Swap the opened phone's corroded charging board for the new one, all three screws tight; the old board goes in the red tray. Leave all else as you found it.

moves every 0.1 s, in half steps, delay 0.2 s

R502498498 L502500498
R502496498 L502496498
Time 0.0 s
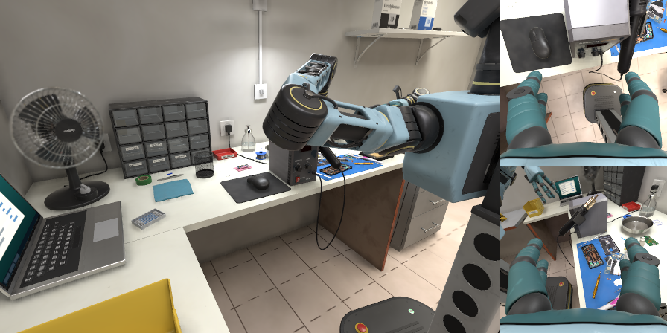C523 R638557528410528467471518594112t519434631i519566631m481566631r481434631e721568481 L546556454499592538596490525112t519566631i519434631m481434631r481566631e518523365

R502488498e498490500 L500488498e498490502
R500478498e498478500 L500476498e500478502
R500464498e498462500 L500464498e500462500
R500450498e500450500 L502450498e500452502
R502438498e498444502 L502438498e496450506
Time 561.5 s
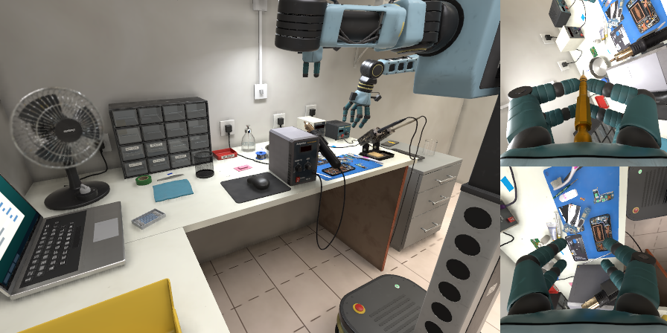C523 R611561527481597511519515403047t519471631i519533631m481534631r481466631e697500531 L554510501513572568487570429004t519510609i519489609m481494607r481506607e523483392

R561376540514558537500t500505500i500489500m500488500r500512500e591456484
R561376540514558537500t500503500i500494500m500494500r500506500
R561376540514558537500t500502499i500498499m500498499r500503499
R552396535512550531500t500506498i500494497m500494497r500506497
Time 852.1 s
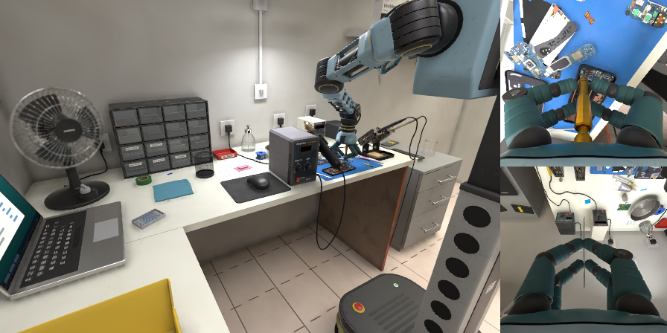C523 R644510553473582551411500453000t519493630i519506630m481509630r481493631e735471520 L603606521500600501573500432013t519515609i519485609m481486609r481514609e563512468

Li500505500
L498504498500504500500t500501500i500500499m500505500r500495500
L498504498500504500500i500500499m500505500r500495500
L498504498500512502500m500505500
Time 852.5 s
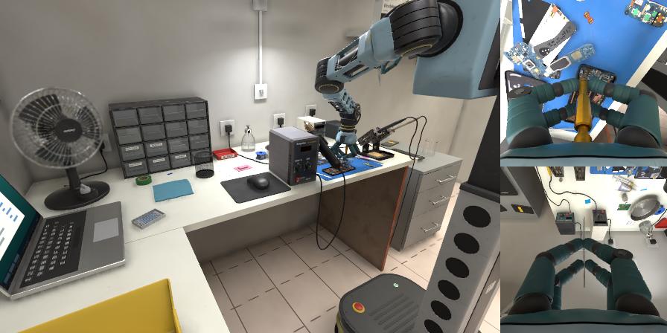C523 R644510553473582551412500453000t519493630i519506630m481509630r481493631e735471520 L603605521501600500573500431007t519511609i519488610m481490609r481510609e563512468

L494502502500546502500t500498499i500503499m500501499r500499499
L491502511500586502500t500495497i500506496m500503496r500497496
L489502517500616500500t500494496i500509494m500506494r500494494
L491502521500632500500i500509494
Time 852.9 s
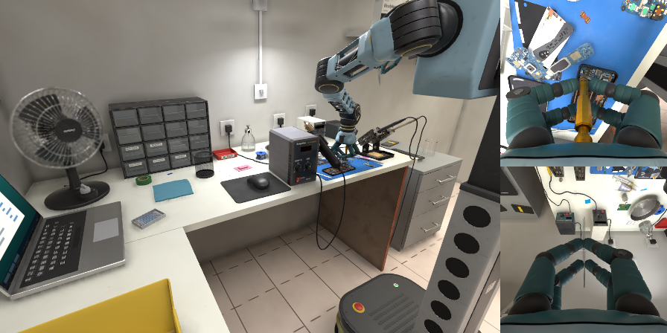C523 R644510553473582551412500453000t519493630i519506630m481509630r481493631e735471520 L602606522500600500558500418006t519511608i519489609m481493609r481507609e563512468

L495502522500638500500t500495497m500506495r500494495
L499502520500634500500m500506496r500494496
L501502514500600502500
hold
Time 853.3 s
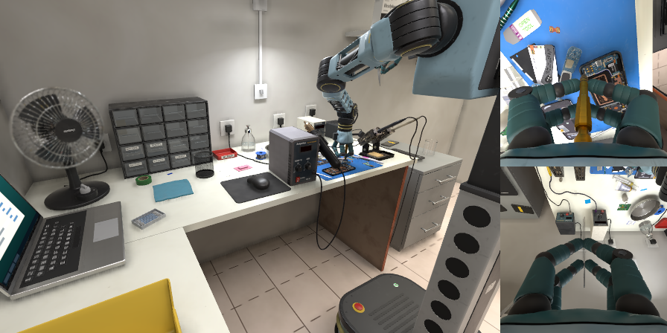C523 R644510553473582551411500453000t519493630i519506630m481509630r481493631e735471520 L601606526501600500490500401004t519510608i519490608m481494607r481506607e566512470

hold
hold
hold
hold
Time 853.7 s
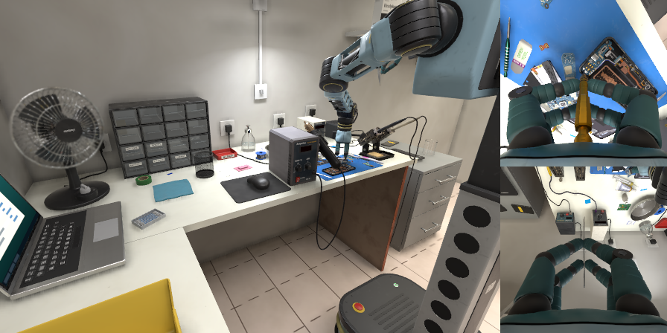C523 R644510553473582551411500453000t519493630i519506630m481509630r481493631e735471520 L602606527500600500466500406004t519510608i519490608m481494607r481506607e567512470

L500498498
L500488498
L498460498500490500500
L498428496500480500500
L492394495500470500500
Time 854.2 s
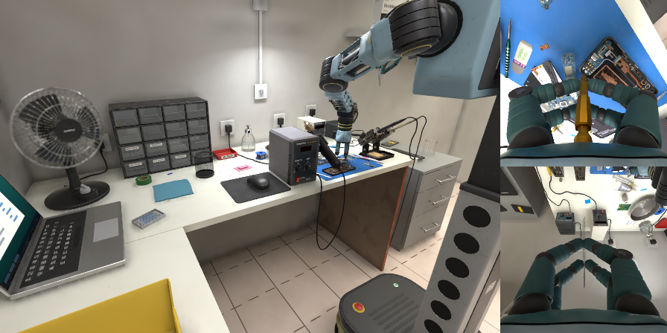C523 R644510553473582551412500453000t519493630i519506630m481509630r481493631e735471520 L602604527500600500466500406004t519510608i519490609m481494607r481506607e566511470

L487372491500462500500
L481358489500460500500
L477354485500460500500
L471354482502466498500
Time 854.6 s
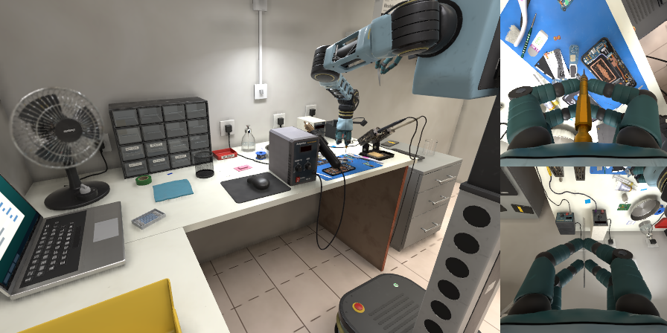C523 R644510553473582551412500453000t519493630i519506630m481509630r481493631e735471520 L600589527500600501481501402004t519510608i519490609m481494607r481506607e560503470

L462354476506470498500
L450360469514478497500
L440364464520484499500
L431370460526490498500
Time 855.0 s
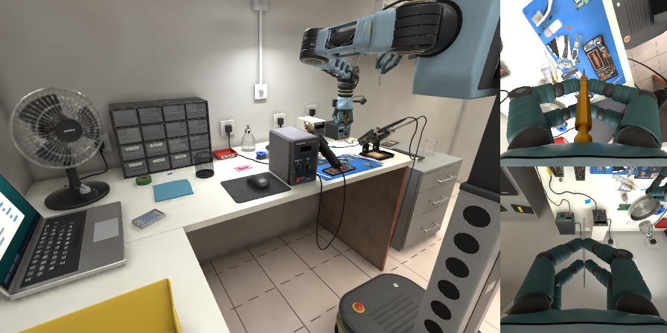C523 R644510553473582551412500453000t519493630i519506630m481509630r481493631e735471520 L596566524501600504500504400004t519510608i519490609m481494607r481506607e550491467

L425374457530494498500
L423376455532496498500
L421376453534496498500
L419380453536500498500e439464366
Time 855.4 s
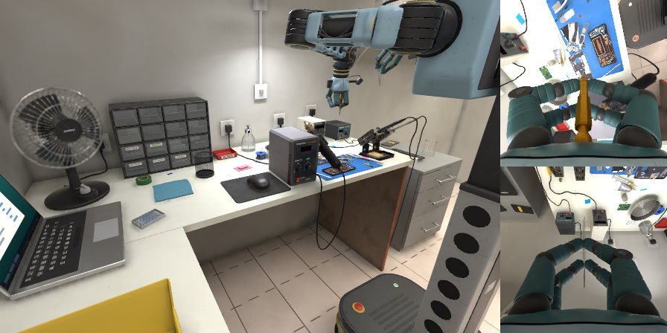C523 R644510553473582551412500453000t519493630i519506630m481509630r481493631e735471520 L584543518501598521506521402004t519510608i519490609m481494607r481506607e533478450

L413386452540506499500
L404394446546516501500
L398402443552524503500
L392410439558530504500
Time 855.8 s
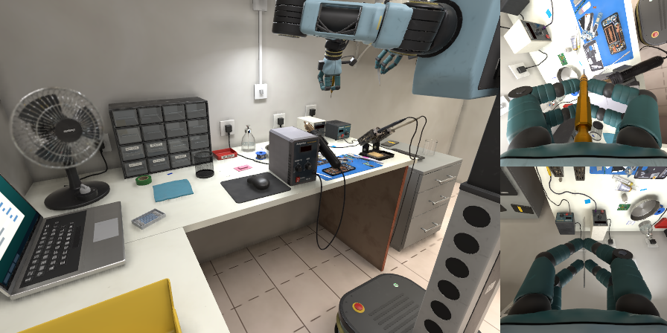C523 R644510553473582551412500453000t519493630i519506630m481509630r481493631e735471520 L570525511503591541504541409004t519510608i519490609m481494607r481506607e523474427

L396418441558532504500
L423442455542524505500
L454466473
L483486489510504501500
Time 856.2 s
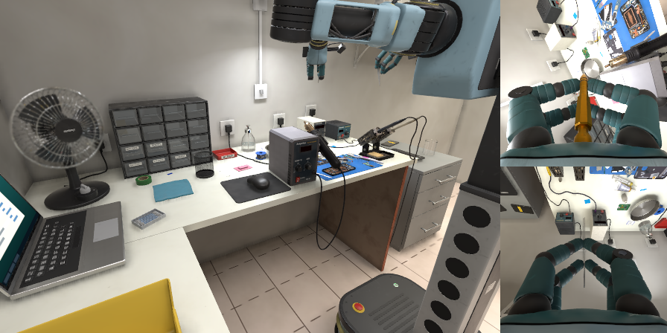C523 R644510553473582551412500453000t519493630i519506630m481509630r481493631e735471520 L554511503511575566490566426004t519510608i519490609m481494607r481506607e523480396

hold
L500498500
L502498498500500500500
hold
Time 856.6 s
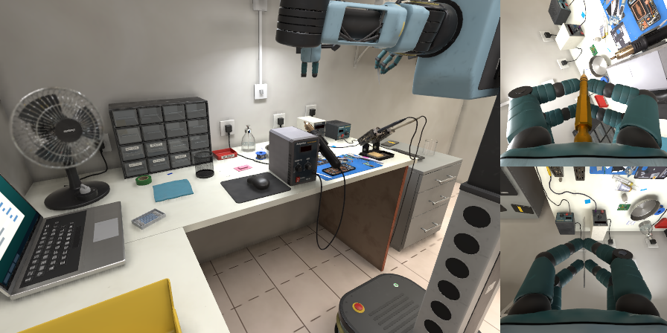C523 R644510553473582551412500453000t519493630i519506630m481509630r481493631e735471520 L552510502512572568488569429004t519510608i519490609m481494607r481506607e524481392

R502502496 L502502498
R502516498e500518500 L500516498e500516502
R502536500e500536500 L500536500e500534502
R502554500e500554500 L502554498e500554500
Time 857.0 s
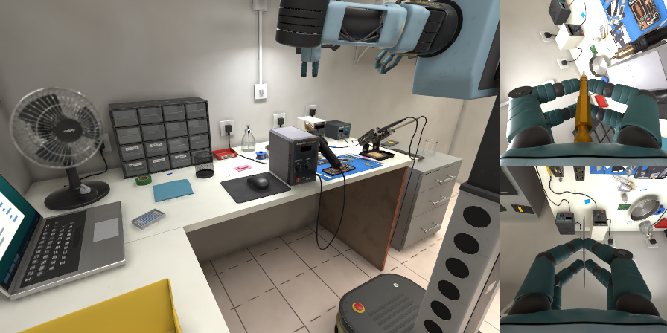C523 R644510553473582551411500453000t519493630i519506630m481509630r481493631e735471520 L552510502512572568488569429004t519510608i519490609m481494607r481506607e524481392

R502566498e500562502 L502566498e500562500
R502566498e500560502 L502566498e500560500
R502558498e500554502 L502558498e500552500
R502548498e498548500 L502548498e500546500
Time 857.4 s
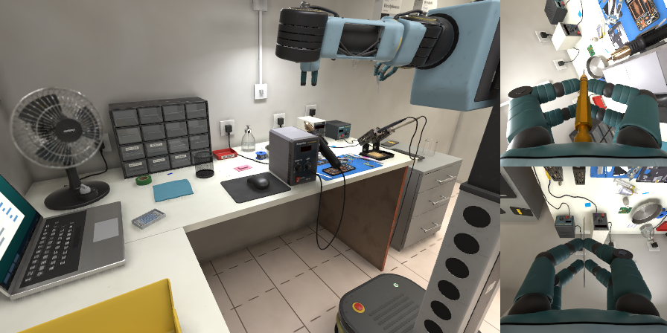C523 R644520553474582551411500454000t519493630i519506630m481509630r481493631e735480520 L552520502512572568488569429004t519510608i519490609m481494607r481506607e524490392

R500540498e498546500 L502538498e500546502
Re498536500 L502526498e498536502
L500512498
R502502498
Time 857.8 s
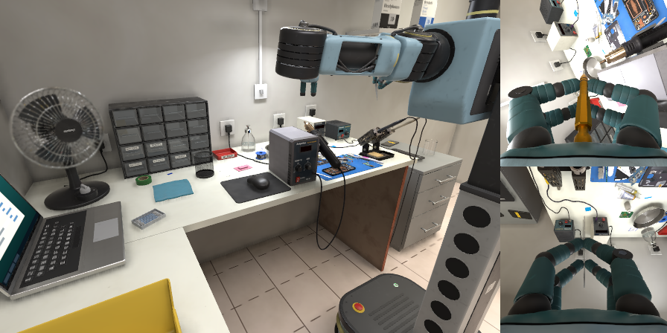C523 R644527553473582551411500453000t519493630i519506630m481509630r481493631e735486520 L552527502512572568488569429004t519510608i519490609m481494607r481506607e524496392

hold
hold
hold
hold
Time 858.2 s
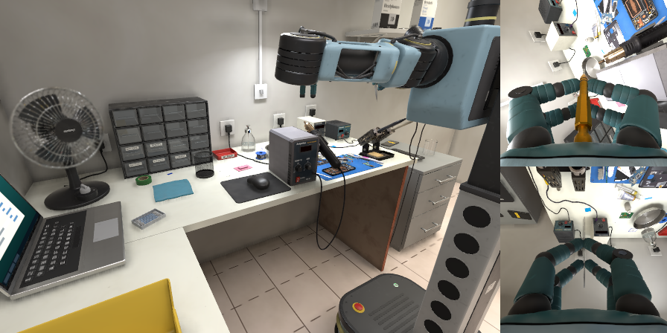C523 R644528553473582551412500453000t519493630i519506630m481509630r481493631e735489520 L552527502512572568488569429004t519510608i519490609m481494607r481506607e524499392

B501501502
B503503503
B504505505
B504506506
B505506507
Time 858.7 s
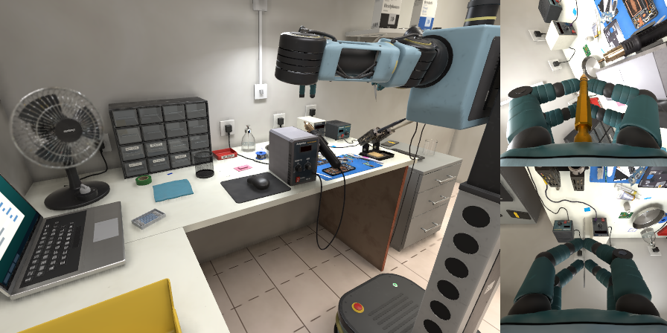C523 R642528553473582551412500453000t519493630i519506630m481509630r481493631e733489521 L550527502511572568489569429004t519510608i519490609m481494607r481506607e523499391

B506507507
B507507508
B507508509
B507508509
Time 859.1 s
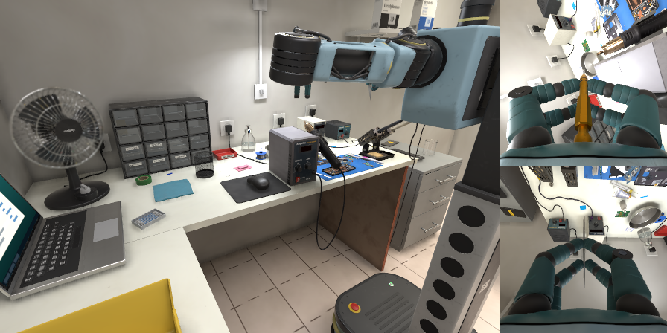C523 R635528554472582550413500451000t519493630i519506630m481509630r481493631e727489523 L545527500510572569490569429004t519510608i519490609m481494607r481506607e520499389

B507508509
B507508509
B506508508
B505507507
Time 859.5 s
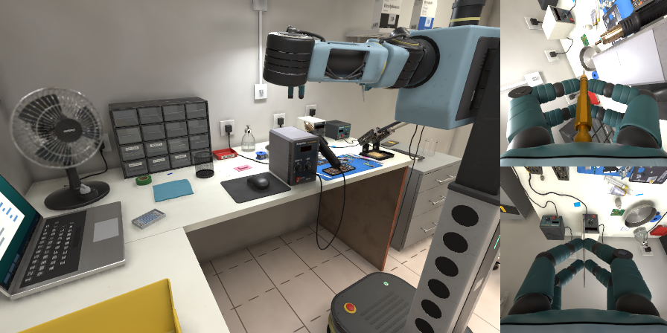C523 R627528554471582549414500449000t519493630i519506630m481509630r481493631e720489526 L539528498508572569492569428004t519510608i519490609m481494607r481506607e516499387

B505506506
B504504505
B503503504
B502502503
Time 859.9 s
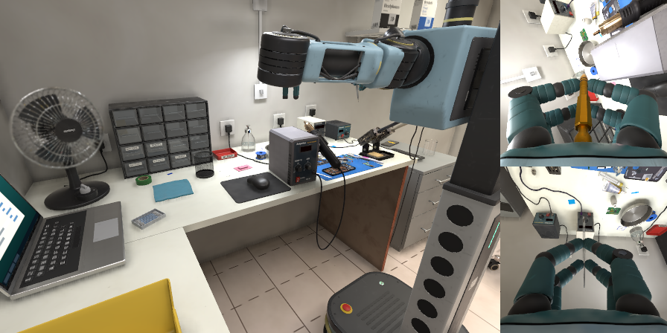C523 R622528555470582549415500447000t519493630i519506630m481509630r481493631e715489528 L534528497507572569493569428004t519510608i519490609m481494607r481506607e514499385

hold
B501501501
B501502502
B502503503
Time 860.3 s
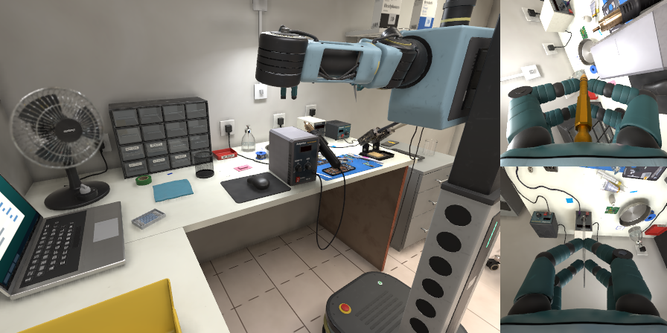C523 R620528555470582548415500447000t519493630i519506630m481509630r481493631e714489529 L533528497506572569494569428004t519510608i519490609m481494607r481506607e513499385

B504504504
B505505506
B506506507
B506507508
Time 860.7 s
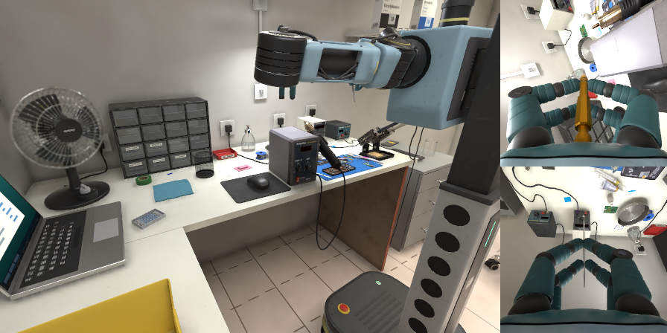C523 R618528555469582548416500446000t519493630i519506630m481509630r481493631e711489530 L531527496505572569494569428004t519510608i519490609m481494607r481506607e512499384

B506508508
B506508509
B507508509
B507508509
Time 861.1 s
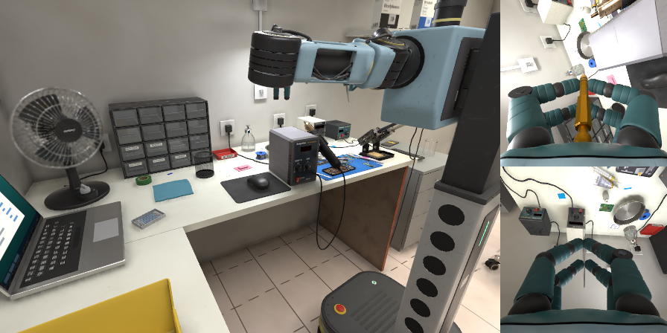C523 R611528555468582547417500444000t519493630i519506630m481509630r481493631e705489532 L525528494504572569496569428004t519510608i519490609m481494607r481506607e510499382

B507508509
B506508508
B506507507
B505506506
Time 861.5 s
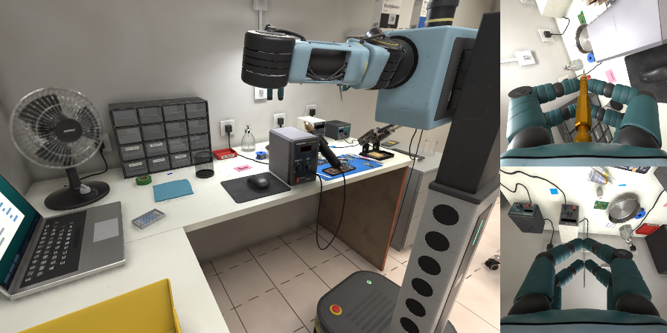C523 R602528555467582546419500442000t519493630i519506630m481509630r481493631e697489535 L518528492502572569498569428004t519510608i519490609m481494607r481506607e506499378

B504504505
B503503504
B502502503
hold
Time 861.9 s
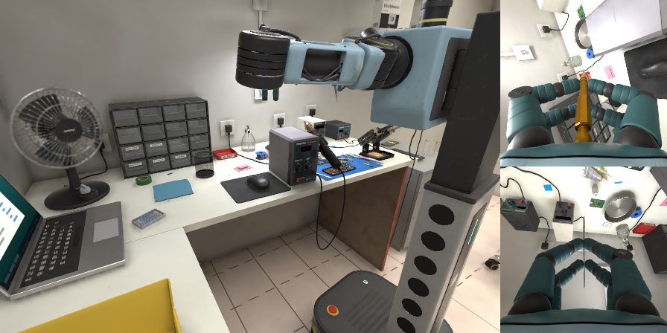C523 R598528555466582546420500440000t519493630i519506630m481509630r481493631e693489536 L515528490501572569499569428004t519510608i519490609m481494607r481506607e504499377

B501501501
B501502502
B502503503
B504504504
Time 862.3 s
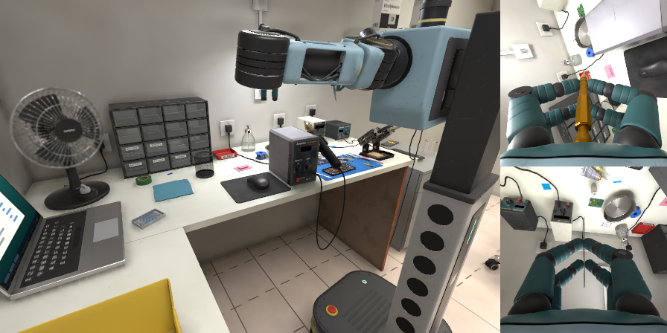C523 R597528555466582546420500440000t519493630i519506630m481509630r481493631e692489536 L514527490501572569499569428004t519510608i519490609m481494607r481506607e504499376

B505505506
B506507507
B506507508
B507508508
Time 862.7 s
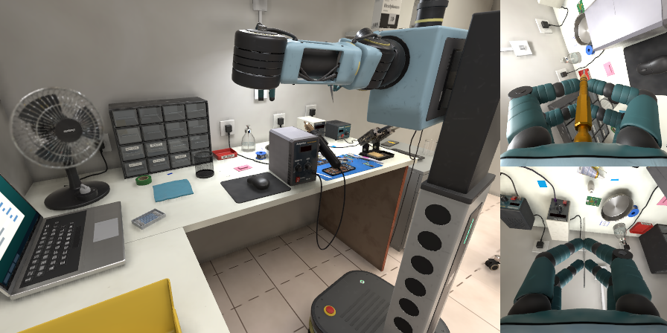C523 R592528555465582545421500439000t519493630i519506630m481509630r481493631e687489538 L510528488499572569501569428004t519510608i519490609m481494607r481506607e501499375

B507508509
Li500509494 B507508509
B506508509
B506508508
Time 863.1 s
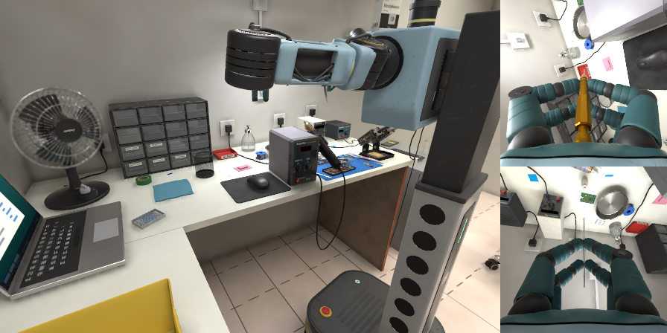C523 R584528554464582544423500437000t519493630i519506630m481509630r481493631e680489539 L504528486498572569503569428004t519510608i519490609m481494607r481506607e498499372

B506507508
B506506507
B505506506
B504505505
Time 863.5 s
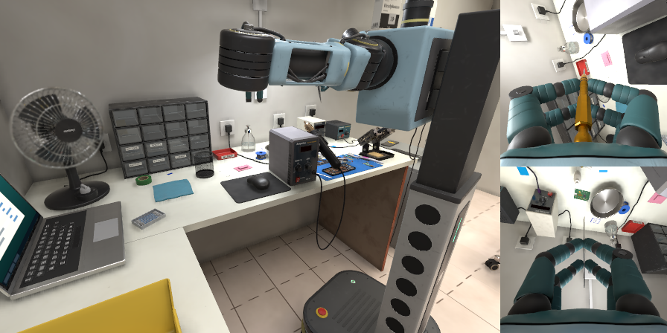C523 R578528553463582544424500435000t519493630i519506630m481509630r481493631e675489540 L500528483496572569504569428004t519510608i519490609m481494607r481506607e496499370

B503504504
B502502503
hold
B501501501
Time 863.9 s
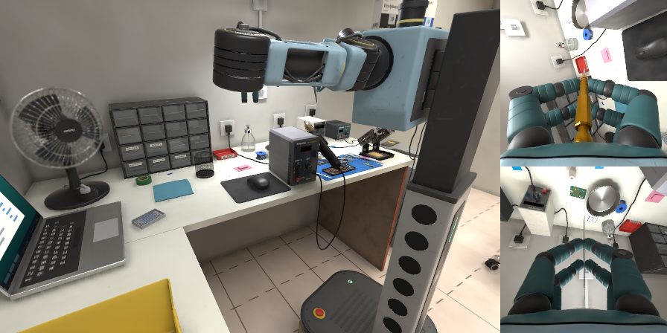C523 R574528553462582543425500434000t519493630i519506630m481509630r481493631e670489541 L496528482495572569505569428004t519510608i519490609m481494607r481506607e495499368

B501502502
B502503503
B504504505
B505505506
